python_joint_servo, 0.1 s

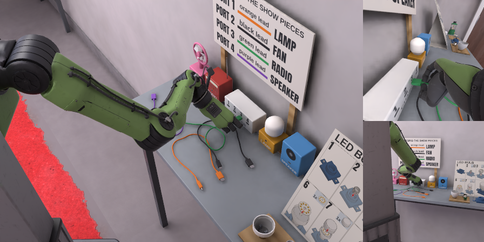R joints -2 42 74 -90 150, 323 -611 23, 26 -38 -89, -83 -56 0, 0, tips 18 39 104, 21 53 105, 7 44 67, -10 40 59. Torso joints 846. Base. Camera -655 -557 1127, 67 8 -74, 3 -100 -8
arm.servo_j([-0.030, 0.732, 1.288, -1.564, 2.611])
arm.gripper.move(0.000)
arm.move_thumb(0.018, 0.039, 0.104)
arm.move_index(0.021, 0.053, 0.105)
arm.move_middle(0.007, 0.044, 0.067)
arm.move_ring(-0.010, 0.040, 0.059)
torso.move(0.846)
base.move(0.000, 0.000, 0.000)

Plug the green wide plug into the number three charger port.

arm.servo_j([0.004, 0.731, 1.247, -1.534, 2.584])
arm.gripper.move(0.001)
arm.move_thumb(0.019, 0.047, 0.100)
arm.move_index(0.021, 0.044, 0.101)
arm.move_middle(0.007, 0.044, 0.064)
arm.move_ring(-0.010, 0.041, 0.056)
